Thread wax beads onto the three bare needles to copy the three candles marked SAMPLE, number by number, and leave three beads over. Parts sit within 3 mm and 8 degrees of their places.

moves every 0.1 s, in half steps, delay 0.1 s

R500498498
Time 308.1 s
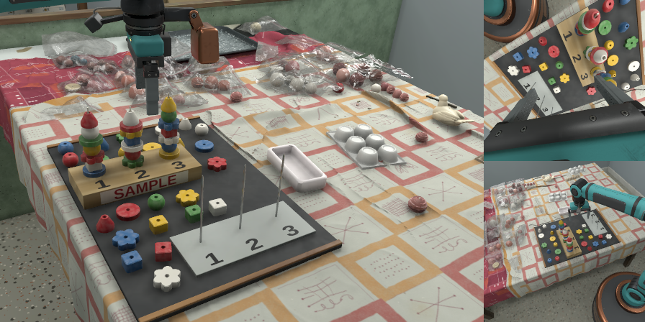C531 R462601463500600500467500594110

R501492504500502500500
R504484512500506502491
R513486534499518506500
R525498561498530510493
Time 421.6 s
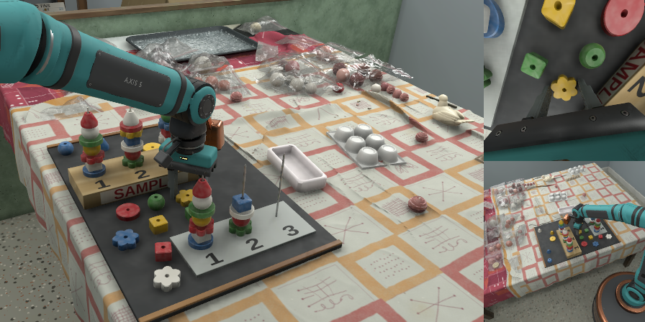C531 R481659466500600500404500527052

hold
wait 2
R498498498
R498498498502500500492
hold
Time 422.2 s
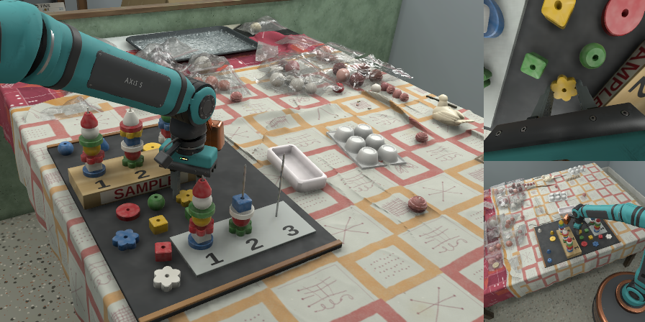C531 R482659466500600500404500527041

hold
hold
R499478496
R503456493500498500500
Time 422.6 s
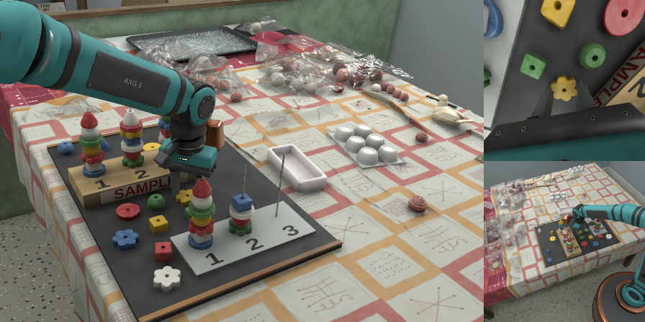C531 R481659466500600500404500527041

R519422481500494500500
R537398466500488500500
R556382453500484500500
R564376444500480500500
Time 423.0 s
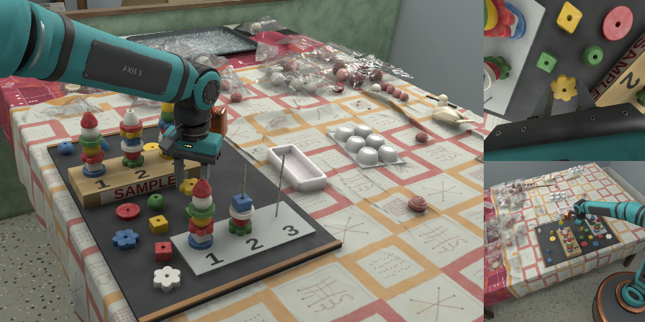C531 R486646462500600501402500522041

R568376441498480500500
R570376439498478498500
R572378437498478498500
R573384435500478498500
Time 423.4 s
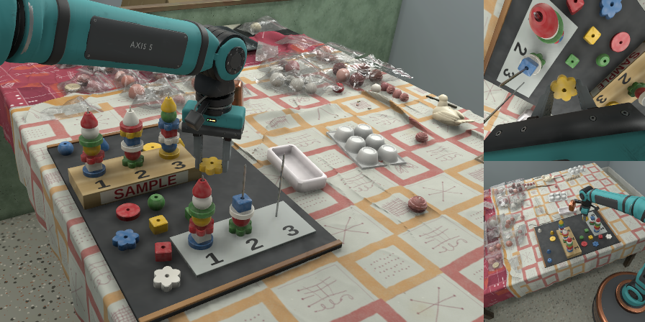C531 R497627453500600500401500511041

R575410434500476500500
R574440437500478500500
R555478451498482500500
R534504469
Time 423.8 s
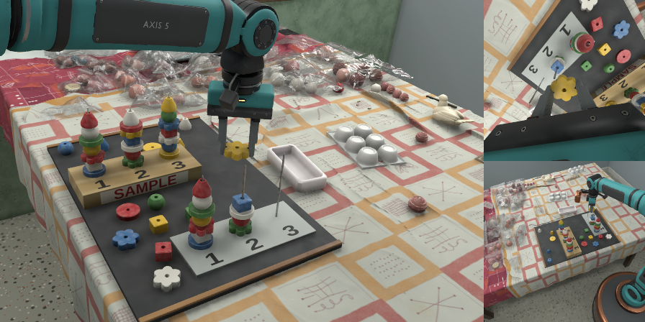C531 R508616444500600501400500499041

R514510484
hold
R499502496
hold
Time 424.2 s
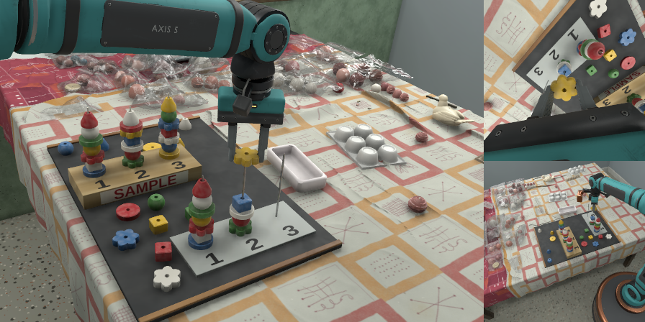C531 R510617442500600500400500497041

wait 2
R500500498
R500504498
R500512498
R500522498
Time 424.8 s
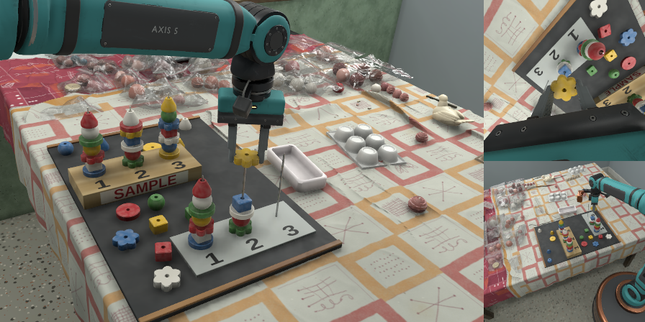C531 R510618442500600500400500497041

R498538498
R498556498
R500578498
R500592498
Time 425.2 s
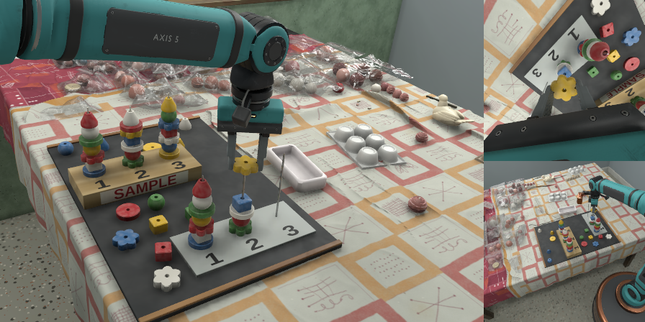C531 R510624442500600500400500497041

R499582496502500500500
R499564496502500498511
R499538496
R498518498
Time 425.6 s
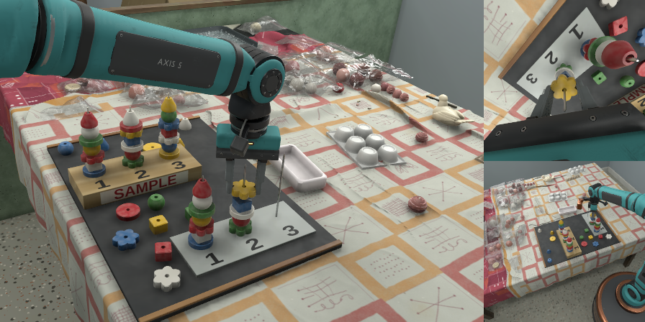C531 R510637442500600500400500497052

R498504498500500500500
hold
hold
R500476498
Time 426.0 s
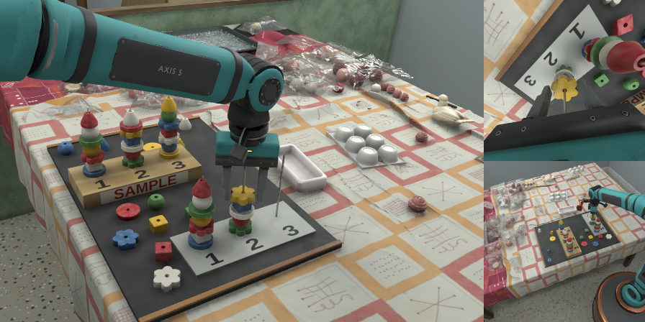C531 R510639442500600500400500497052

R498452498
R494412499500502500500
R484382500500504500500
R460372504500510500500
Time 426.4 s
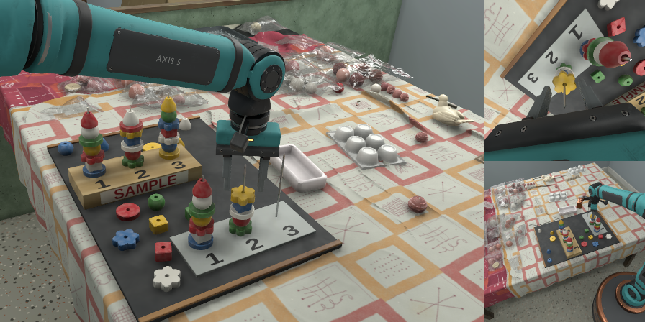C531 R509629442500600500400500498052

R432384508500518500503
R403436512500526500500
R383494515500534500500
R373542517500536500500
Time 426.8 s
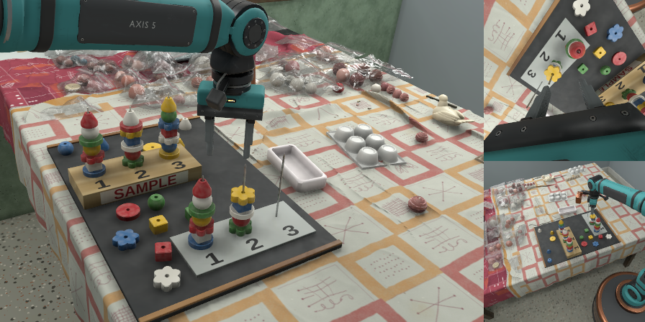C531 R497616444500600500400500509055

R371570517500536500500
R371584517502536502500
R371588517502536502503
R371590517502536502500
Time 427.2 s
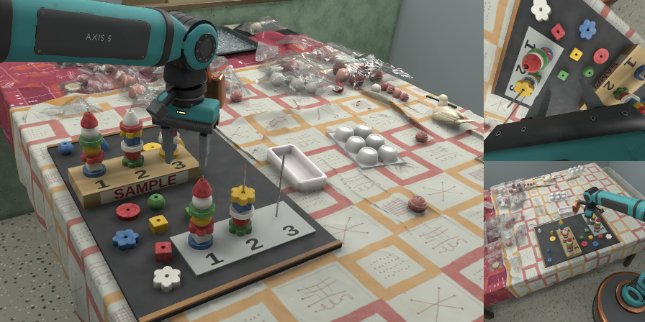C531 R477628447500600500404500529056

R373588517500534500500
R381584514500532500500
R395578514502528500500
R422564507502522502500
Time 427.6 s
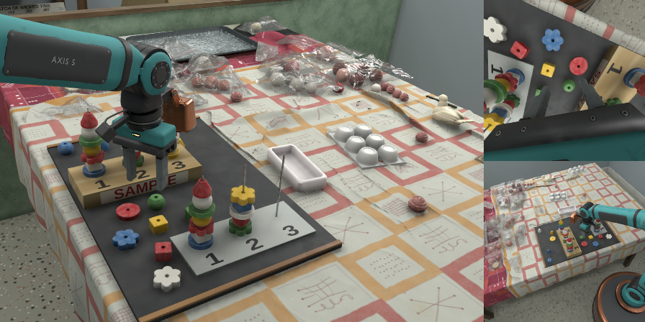C531 R459642450501600499411501545058

R450550505502514502500
R474532502
hold
hold
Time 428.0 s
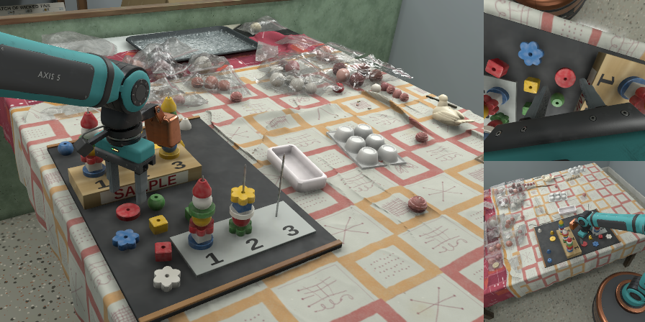C531 R453648451500600500414500551058

hold
hold
R500512498
R500528498
R500546498
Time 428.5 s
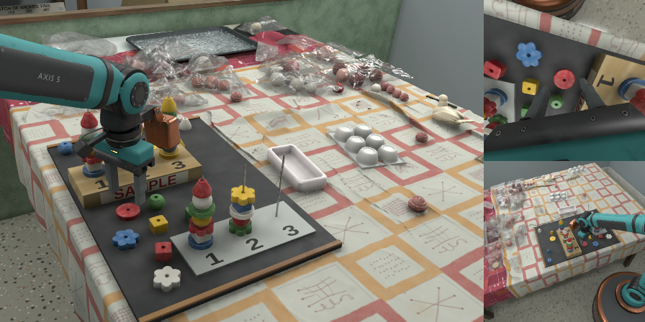C531 R453649451500600500414500551058

R498552498
R498546498
R498536498
hold
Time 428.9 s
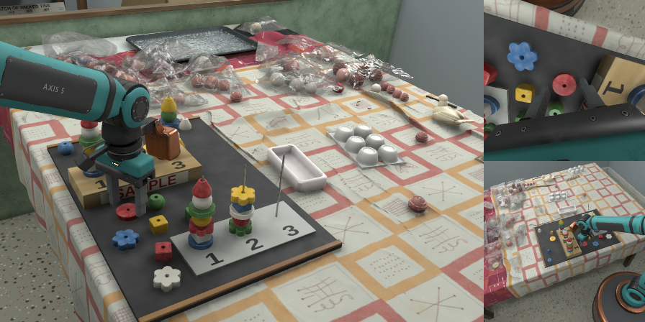C531 R453657451500600500414500551058

R500508498
hold
R500500498500500500480
hold
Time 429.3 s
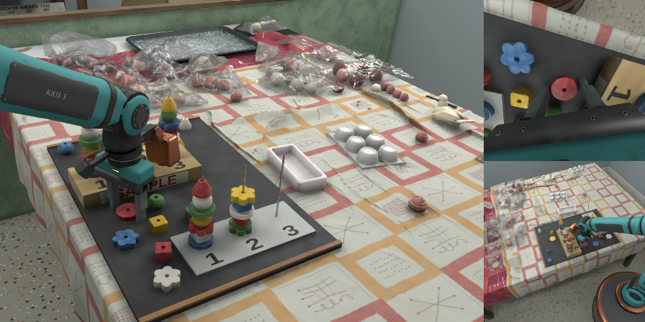C531 R453659451500600500414500551057

hold
hold
hold
hold
R502478498
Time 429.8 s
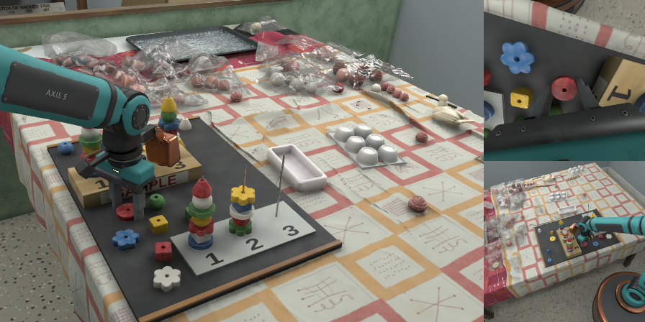C531 R453659451500600500414500551047

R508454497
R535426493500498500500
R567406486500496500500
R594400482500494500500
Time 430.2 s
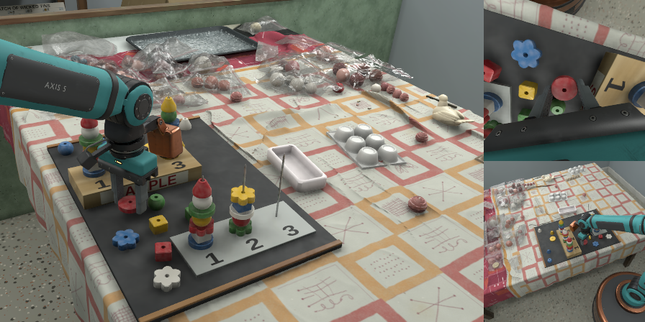C531 R457651450500600500413500550047

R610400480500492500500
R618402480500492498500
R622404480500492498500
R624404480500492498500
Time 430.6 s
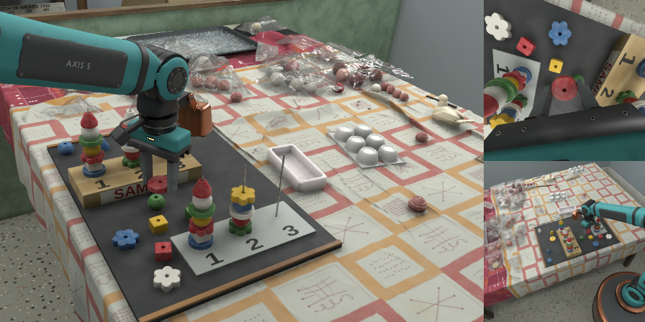C531 R474636448499600501411499546047

R624404478500492498500
R626406477498492498500
R626412477498492498500
R622430478498492498500
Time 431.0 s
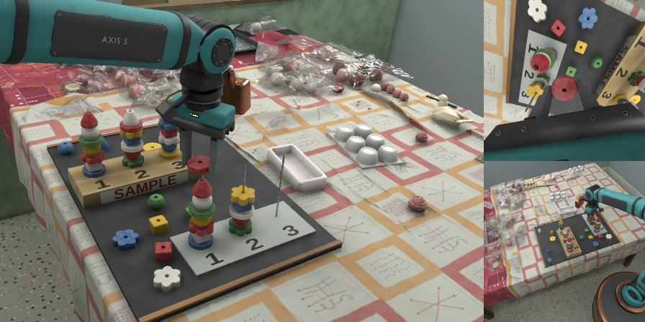C531 R494621445500600500410500543047

R612454479500492500500
R583480484
R553502490
R525508494500498498500
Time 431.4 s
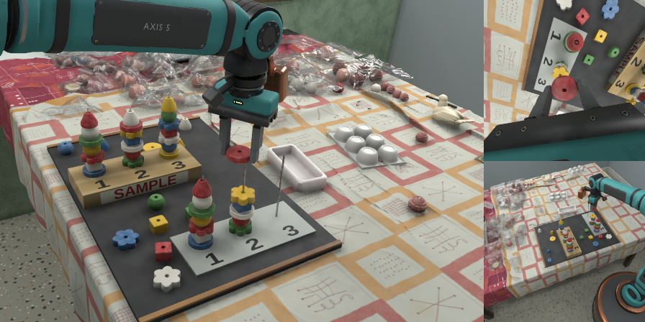C531 R509616442499600500408499540047

hold
hold
hold
hold
R500500498
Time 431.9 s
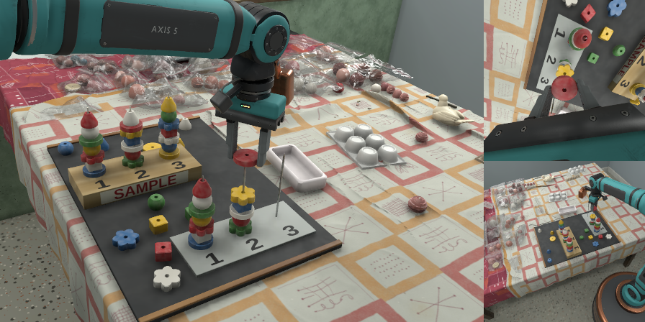C531 R510618442500600500408500539047

R499504496
R497512496
R497520496
R498532498
R500544498
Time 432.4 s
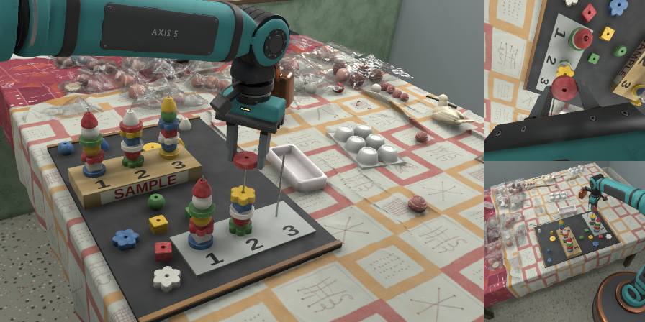C531 R510620442500600500408500539047

R500562498
R500574498
R500570498
R500554498500500500510
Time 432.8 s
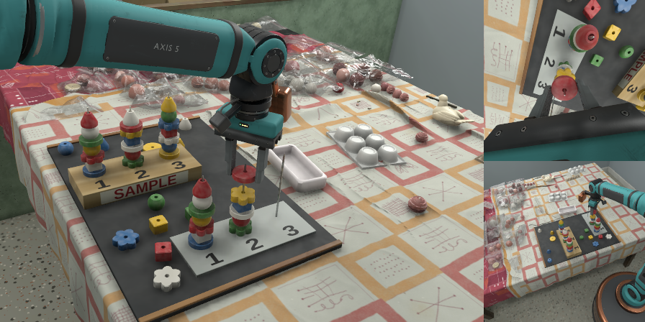C531 R510630442500600500408500539047

hold
R497514496
hold
hold
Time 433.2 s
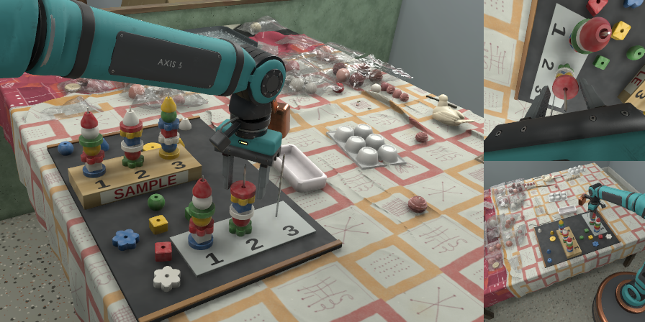C531 R510635442500600500408500539057

hold
hold
R500478500
R498454502
R494418513
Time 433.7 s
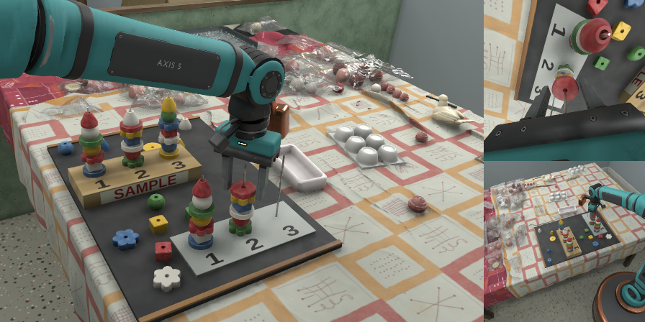C531 R510634442500600500408500539057

R488396528
R477406562
R465438594500500500497
R455480618
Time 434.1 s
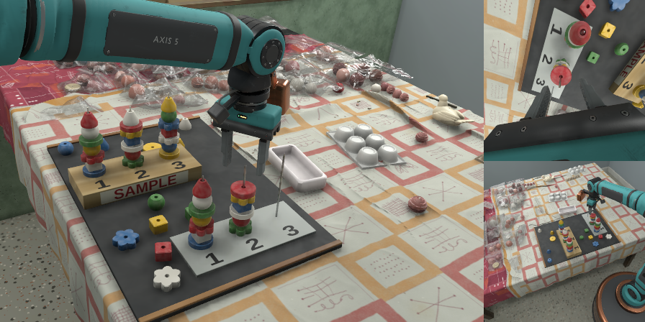C531 R508620448500600500408500539056

R451512631
R449530635
R448536637502500500497
R448538637
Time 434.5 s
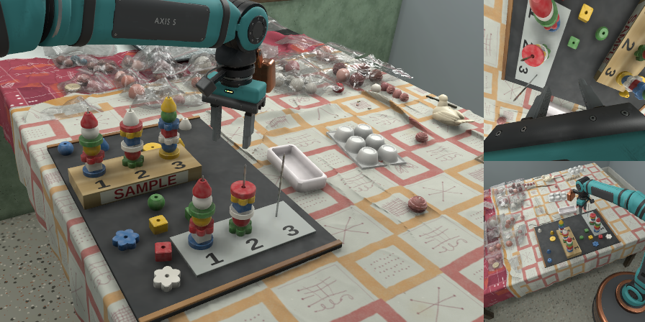C531 R501622468500600499408501539051

R448538637
R449538637
R449540637
R448540637
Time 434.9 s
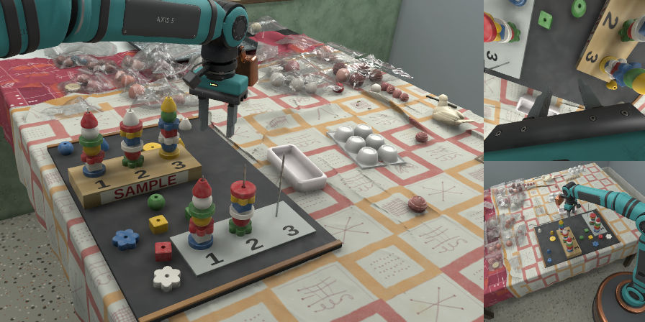C531 R493628489500600499408501539051

R447540635502500502496
R447540635
R449538635
R449538637
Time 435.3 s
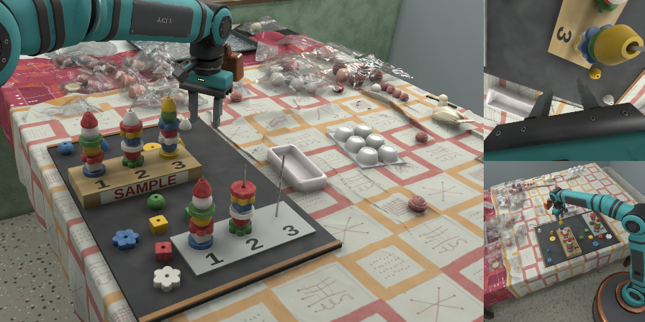C531 R486634511500600500408500539047

R449538637502500500497
R449538637
R449538633
R451536622
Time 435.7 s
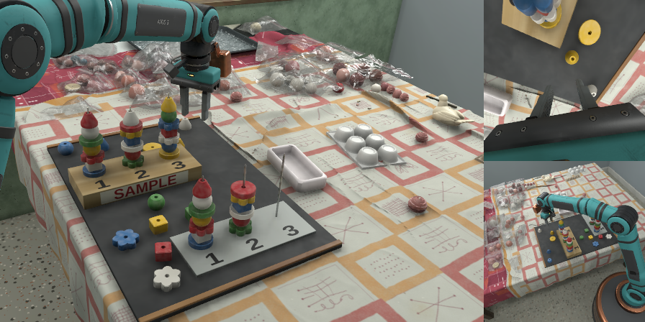C531 R478641532500600500408500539044

R459534607
R471530575
R482528545
R491518520
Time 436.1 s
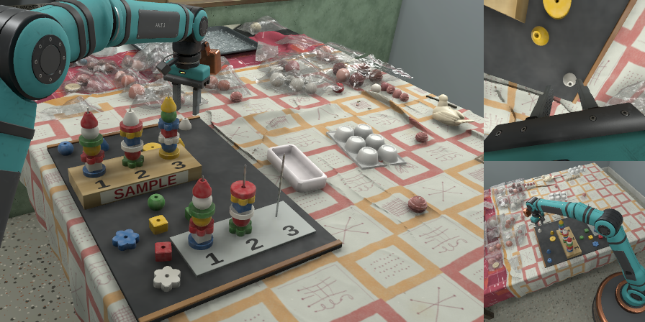C531 R472647548500600500408500539044

R495508507
R498502500500500500500
hold
hold
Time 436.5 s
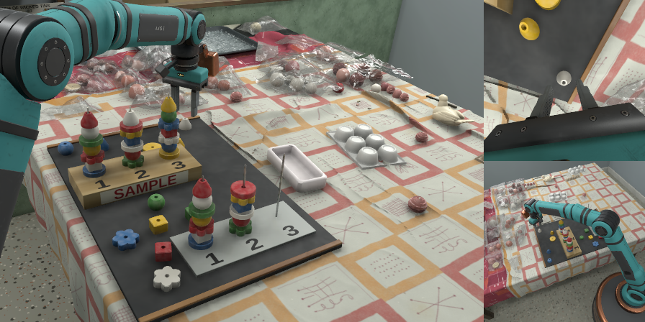C531 R472649550500600500408500539044

hold
R500512498
R500526498
R500544498
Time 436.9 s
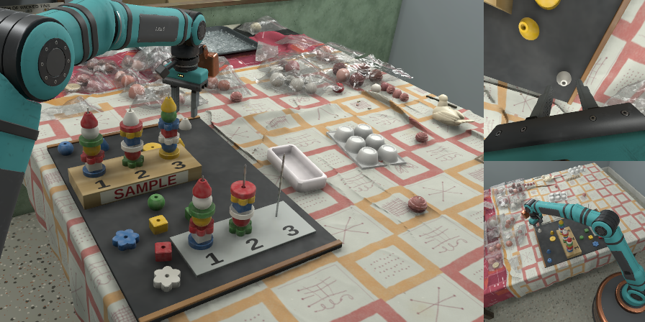C531 R472650550500600500408500539044

R500552498
R500546498
R499536496
hold
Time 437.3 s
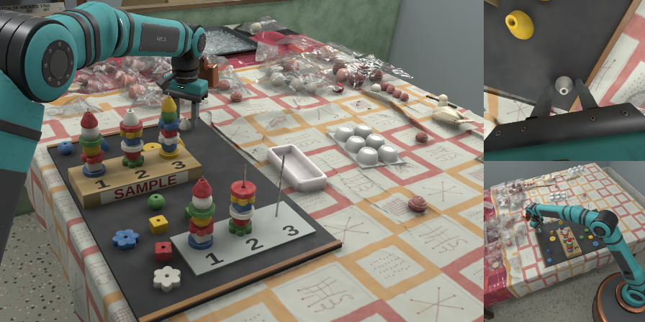C531 R472658550500600500408500539044

hold
hold
R498498498500500500479
hold
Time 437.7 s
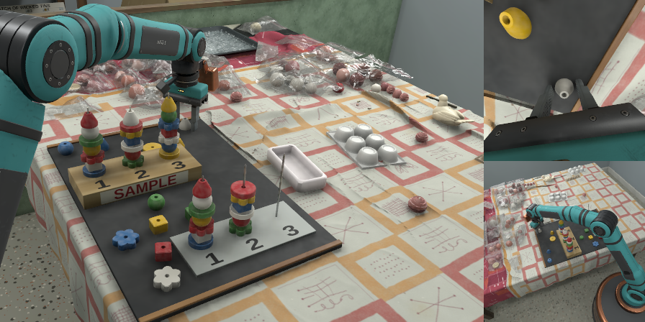C531 R472659550500600500408500539032

hold
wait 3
R499476496
R502456488
R516434455
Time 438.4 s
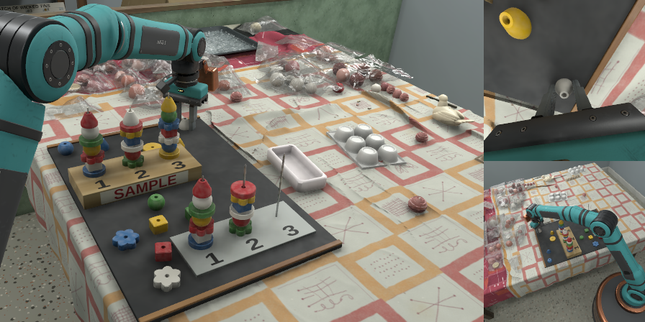C531 R472658550500600500408500539031

R528424419
R540422387
R543426370
R547430364
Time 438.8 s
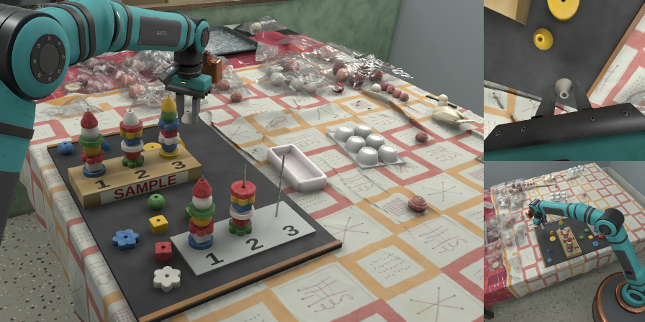C531 R476647538500600500408500539031

R546434362
R548438359
R550442359
R550446357
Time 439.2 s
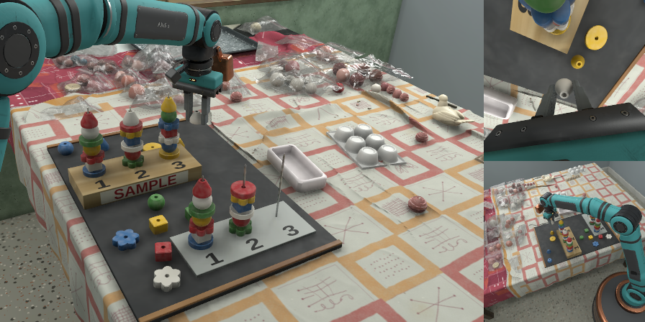C531 R483638517500600500408500539031

R550448357
R549450355
R549450355
R549450355
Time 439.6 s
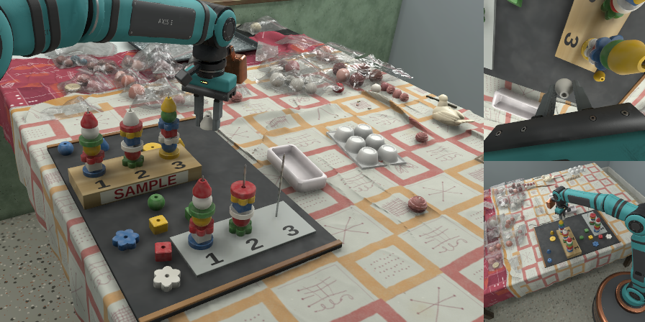C531 R491630495500600501408500539031

R549450355
R549452355
R549452355
R549454355
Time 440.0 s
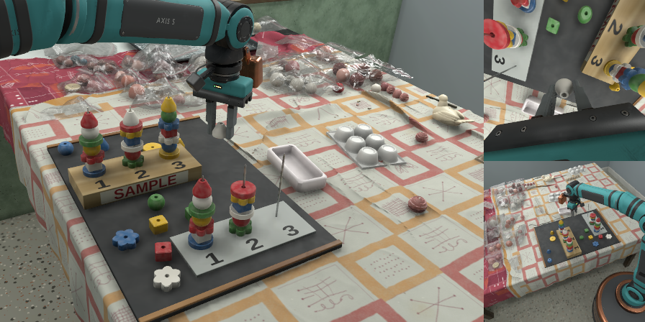C531 R499623473500600501408500539031

R550454357
R547460364
R543470378
R531488408
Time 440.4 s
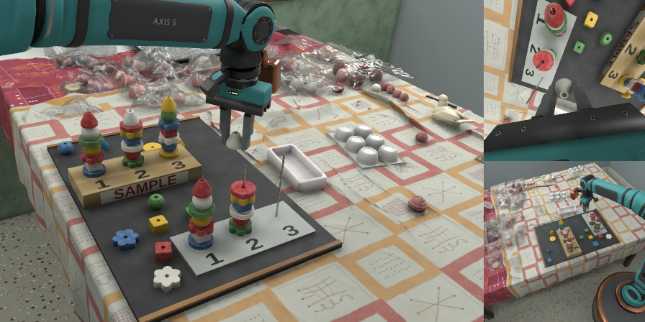C531 R507617452500600501408500539031

R520506441
hold
R504508487
hold
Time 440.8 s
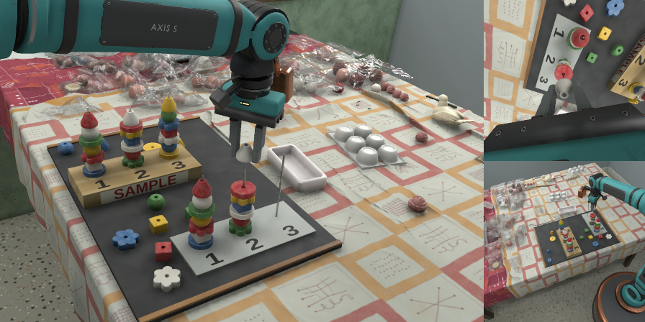C531 R510617442500600500408500539031

hold
hold
hold
R497500496
R497504496
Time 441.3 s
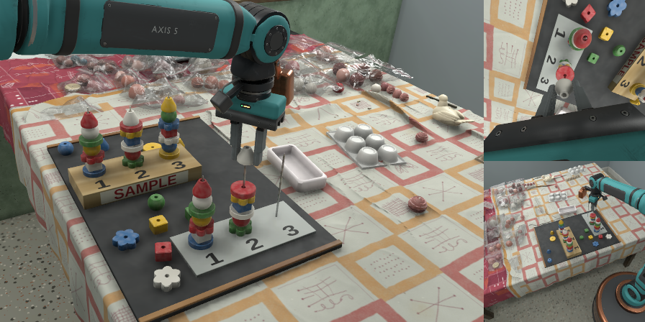C531 R510618442500600500408500539031

R497510496
R498516498
R498526498
R498536498
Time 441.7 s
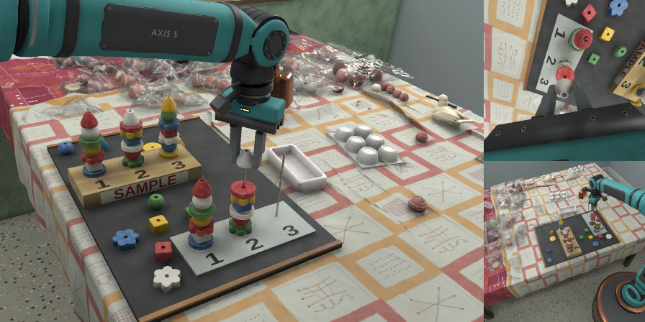C531 R510620442500600500408500539031

R498550498
R497562496
R497556496
R500542498500500500511
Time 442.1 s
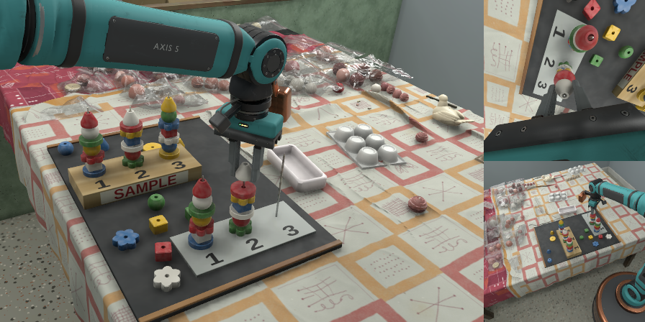C531 R510629442500600500408500539031

R500524498
hold
hold
hold
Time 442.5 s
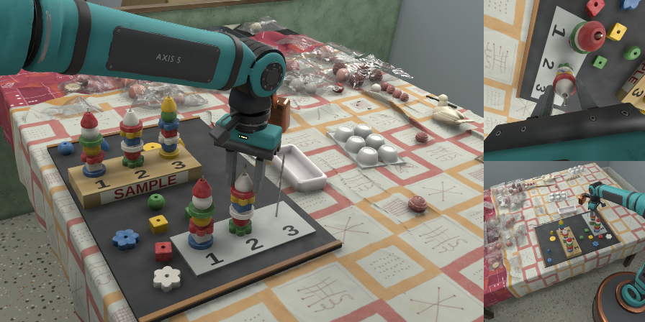C531 R510632442500600500408500539042

R498498498
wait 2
R498478498
R498454498
R491416507500498500500
R483390521498496500503
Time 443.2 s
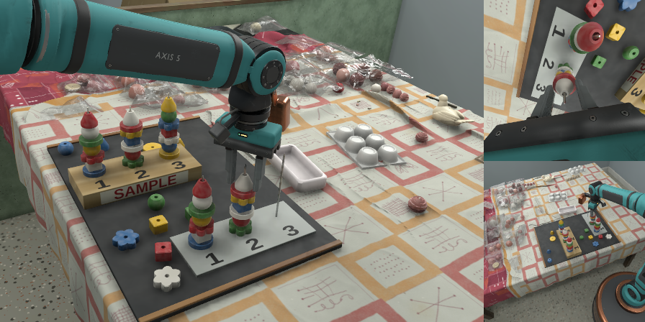C531 R510629442500600500408500539042

R461396550494490503500
R439418578490484503500
R422446601486480504500
R411464612484476504504
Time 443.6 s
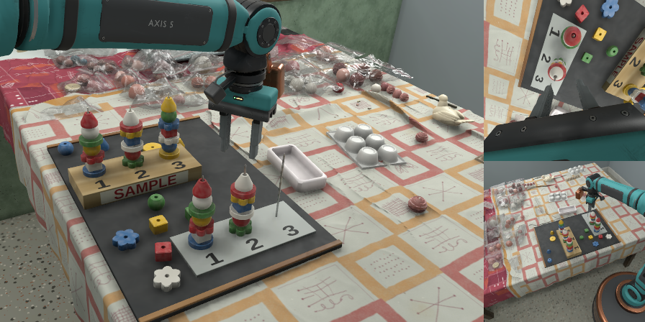C531 R504614450499600497406500534045

R408472617484476504500
R408476619485476506500
R408478617484476504500
R408478617484476504504
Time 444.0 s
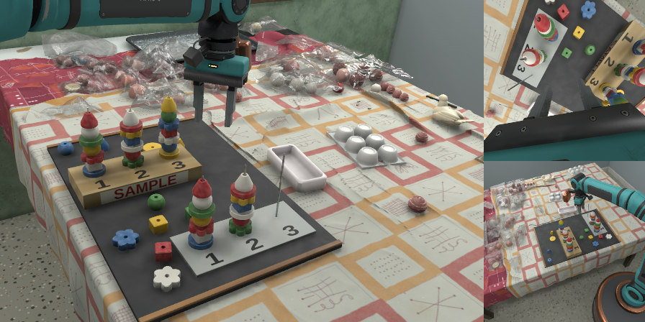C531 R490610468498599488402501521049

R406480617484476504500
R406482619484476502500
R408494619484476502500
R410508616484476502503
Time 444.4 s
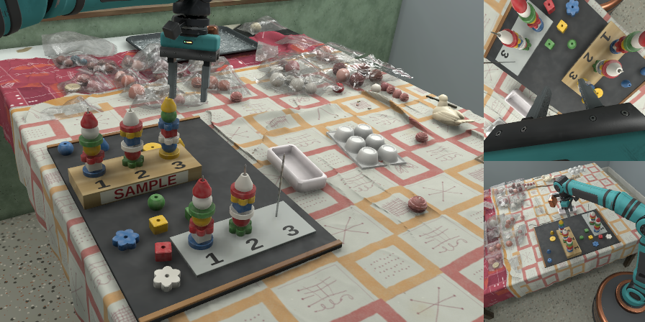C531 R476607487499598479400501508053

R415534608486478502500
R422562599486480502500
R435592580490484499500
R447616564492486499500
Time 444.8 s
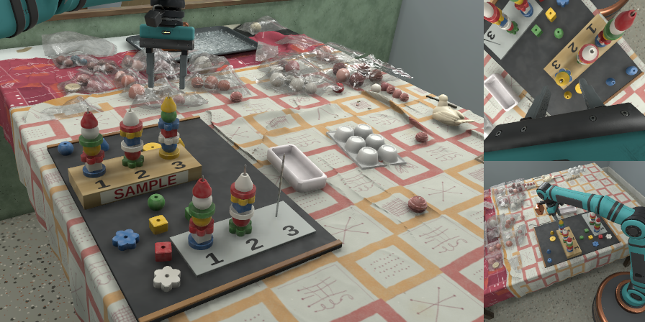C531 R463613504501596471400500496056

R459632549494490499500
R465636539496492501500
R472630532496492501500
R478616528
